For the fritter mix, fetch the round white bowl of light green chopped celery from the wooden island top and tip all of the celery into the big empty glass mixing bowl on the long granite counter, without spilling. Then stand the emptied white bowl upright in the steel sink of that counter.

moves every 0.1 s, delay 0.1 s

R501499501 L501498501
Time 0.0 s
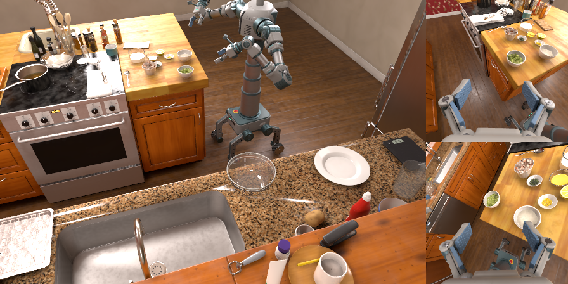C543 R466743802469564430435539565096e475764897 L505751704418554518521499598096e606775680

R501500498501500500500
R501502493502500500460
R502506484505499501460 L501499501
R502510474508499501460
R503514464510499501460
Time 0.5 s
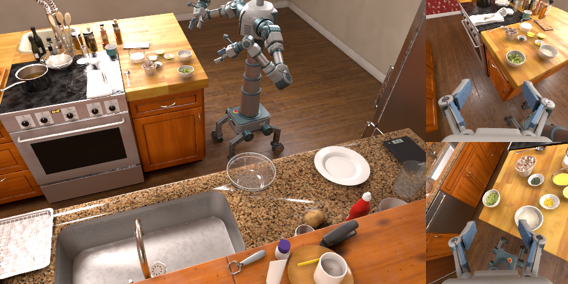C543 R467746797469568434434535567073e473763892 L505751704418555518520499598096e606775680

R504517458512499501469
R505518455513499501500e485481452
R505518454514499501500e487470454
R504518455514499502500e491472453
R504518455513498502500e495473453
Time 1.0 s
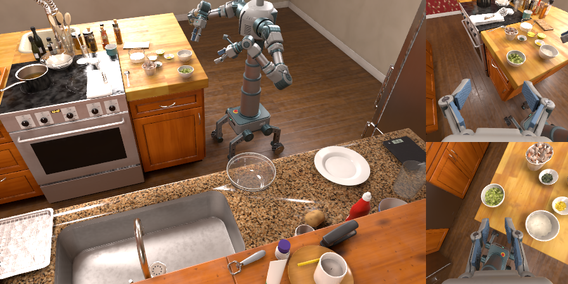C543 R468756773469582452433517572032e464755866 L505751704418555518520499598096e606775680

R504519455513498501500e500475449
R503518455513499501500e505483447
R502519457512499501500
R501521460511499501500
R499522467508499501500
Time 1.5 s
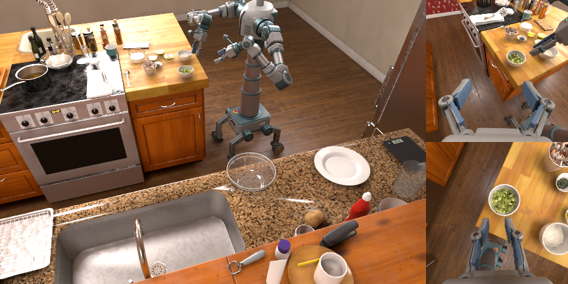C543 R469768748468591473431497572032e465744838 L505751704418555518520499598096e606775679

R497522476505499501500
R496519486503499500500
R496513495
R498507500
hold
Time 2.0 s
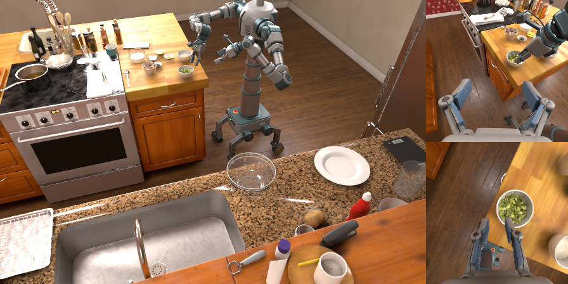C543 R467778738468593481430490570032e470745825 L505751704418554518521499598096e606775679

R501499501
hold
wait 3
R501497503
hold
hold
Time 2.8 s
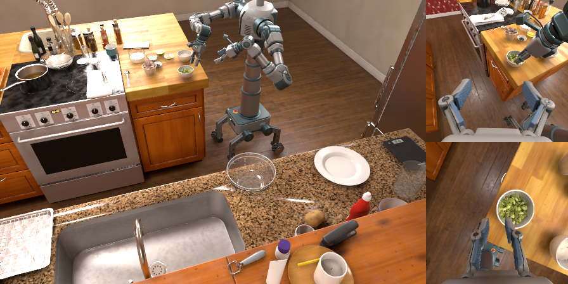C543 R467779738468593480430491570032e470745826 L505751704418554518521499598096e606775679

hold
R500502501
R498507500500500501491
R495513498
R493518497
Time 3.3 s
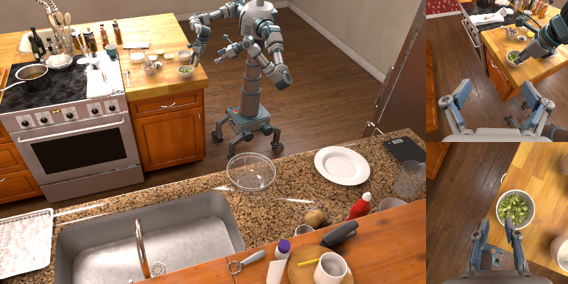C543 R467781738467592480430490570028e470746826 L505751704418554518521499598096e606775679

R492522497
R492523497
R493518497
R495513498
R497508500
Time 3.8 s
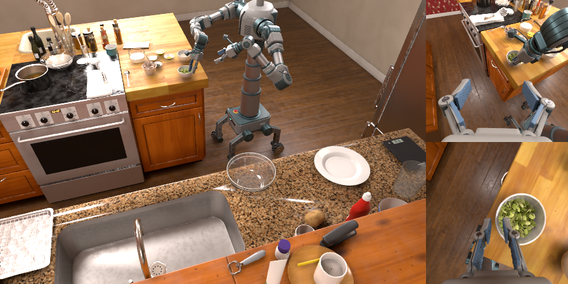C543 R462792735467592481430490570023e471751825 L505751704418554518521499598096e606775679

R499504501
hold
R500499501
R500499501500500500477
hold
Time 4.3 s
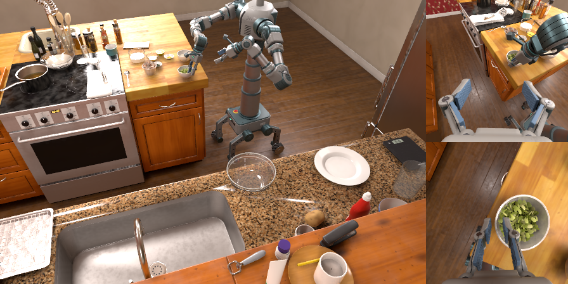C543 R461795735467592480430490570023e472752825 L505751704418554518521499598096e606775679

hold
hold
hold
hold
hold
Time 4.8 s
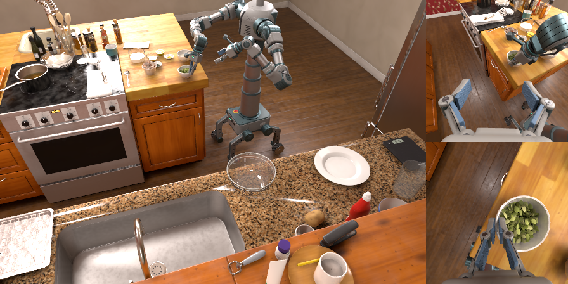C543 R461795735467592481430490570006e472752825 L505751704418554518521499598096e606775679

hold
R501494502
R501489503
R501480505499501500500
R501473509500502500500
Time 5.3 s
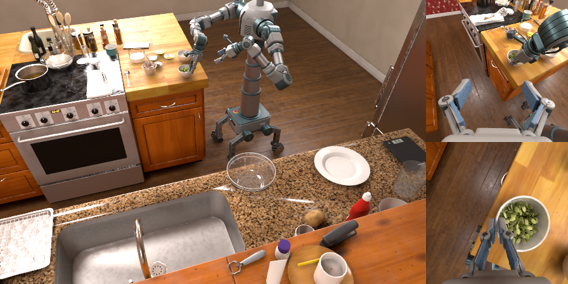C543 R462792735468593480430490570006e471752825 L505751704418554518521499598096e606775679

R502467518500504500500
R502464527500506501500
R502462535500508501500
R502462540501509500500e489473523
R502462542501509500500e489458527
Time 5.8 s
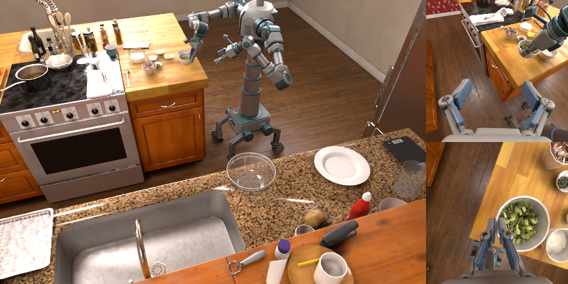C543 R462775748465592483438491578006e467745832 L505751704418554518521499598096e606775679

R502463542501509500500e491451531
R503466539501508500500e496453528
R503471533501508500500e500458523
R502478524501506500500e502467517
R501486515501503500500e502481509
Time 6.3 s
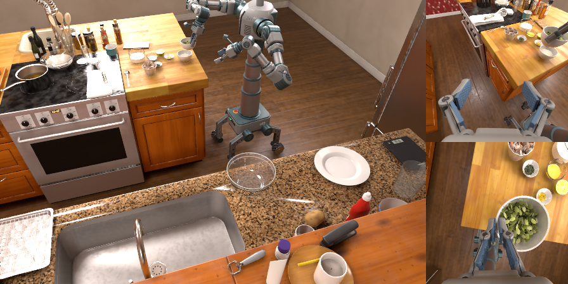C543 R463758767463592489450491586006e463722849 L505751704418554518521499598096e606775679

R500492508
R500496503501501500500
hold
hold
hold
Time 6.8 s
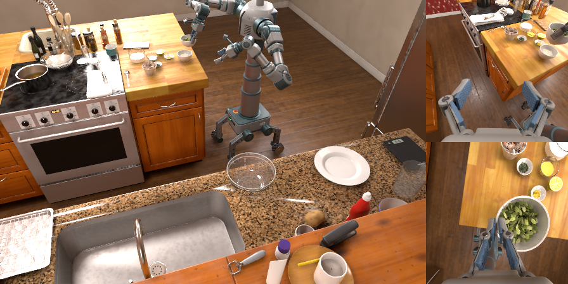C543 R463756769463593490452490587006e464717852 L505751704418554518521499598096e606775680

B501502502
B503508508
B507517517
B510526526
B513535535
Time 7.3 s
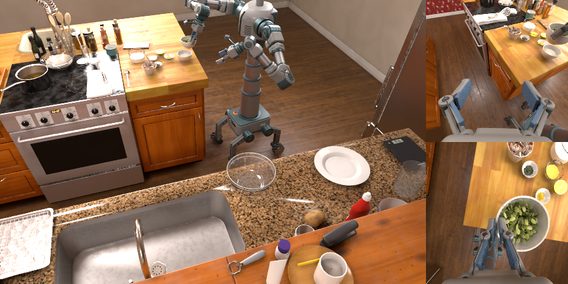C543 R464755762464592488449491586006e463717845 L508750699418555514517500599096e610775677

B515543542
B518549549
B520554555
B521558560
B521562563
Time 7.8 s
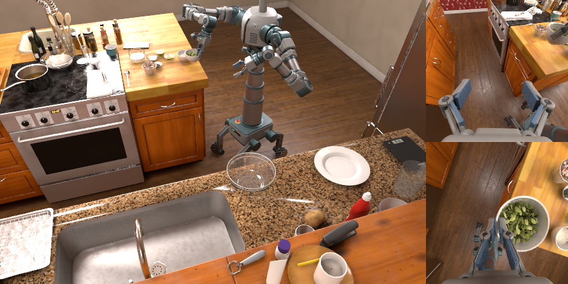C543 R478756714466593483434490575006e462716799 L533751659416555500499499600096e634776660

B522564564
B522564565
B522564566
B522562564
B521560560
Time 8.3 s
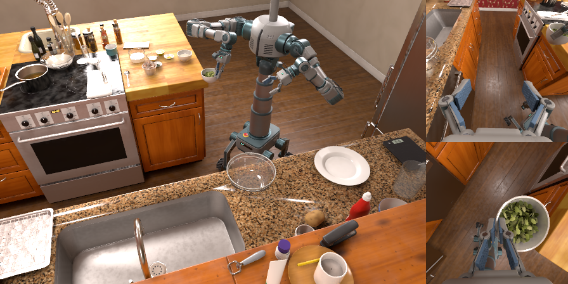C543 R509756656472593475418490556006e472717736 L576751616419555479475499597096e674775641

B519555555
B518550551
B516543544
B513535536
B510527528
